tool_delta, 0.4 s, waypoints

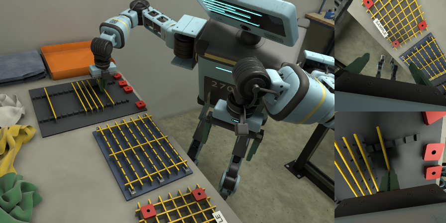R -230 691 1031, -2 100 1, 86 1 51, 3. L 207 473 483, 0 100 0, -91 0 42, 110. Base. Camera 730, 6 61 79, 99 -10 0

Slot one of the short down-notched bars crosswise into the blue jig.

R477498460501499486497 L500500500 B500500500
